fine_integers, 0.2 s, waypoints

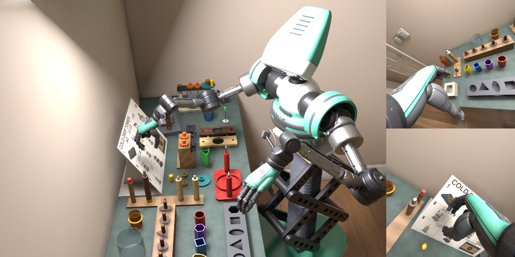R 645 -201 225, -1 -1 -100, 89 -45 0, 41, tips 15 19 124, 24 74 125, 6 75 125, -10 40 66, -21 39 60. L 471 371 309, 0 0 -100, -100 0 0, 96, tips 15 12 123, 21 -106 124, 4 -106 125, -12 -107 122, -28 -104 102. Base. Camera 991 1209 1226, -31 -78 -54, -91 41 -8
64537,-20121,22501,26734,16457,-177,4073,1480,1872,12374,2396,7434,12490,628,7456,12512,-988,3992,6646,-2142,3920,5988,47093,37081,30883,-22216,22210,30,9600,1511,1206,12307,2108,-10570,12422,401,-10623,12529,-1250,-10689,12155,-2809,-10440,10220,0,0,0

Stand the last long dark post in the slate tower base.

69312,-12409,22089,26918,16198,-202,4068,1490,1849,12375,2394,7439,12487,626,7462,12509,-997,4087,6516,-2100,3974,5818,47032,37130,30915,-22217,22208,-8,9600,1511,1206,12307,2108,-10570,12422,401,-10623,12529,-1250,-10689,12155,-2809,-10440,10220,-2,-21,0
